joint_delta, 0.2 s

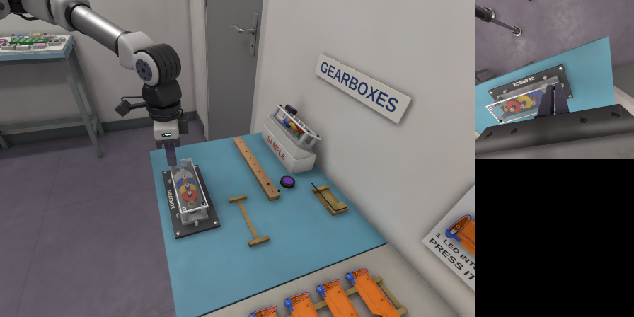R joints -34 97 104 127 92 74 136, 578 -176 66, -1 0 -100, 75 67 0, 5. Torso joints 649. Base. Camera 241 -512 444, 70 33 -63, 47 -88 5

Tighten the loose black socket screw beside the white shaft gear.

R500504504500497492777510 B500500500
